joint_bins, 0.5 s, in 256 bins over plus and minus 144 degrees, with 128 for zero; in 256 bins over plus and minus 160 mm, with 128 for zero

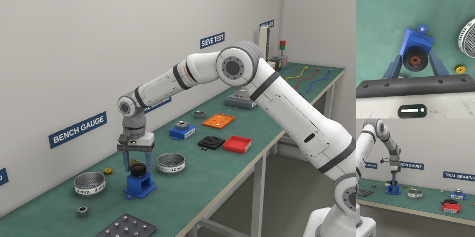R joints 0 44 77 0 60 70, 701 -1 84, 0 0 -100, 94 34 0, 59. Torso joints 428. Camera 70 818 675, 46 -80 -38, -87 -49 -3

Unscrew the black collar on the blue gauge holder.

128 128 128 128 128 150 90 128
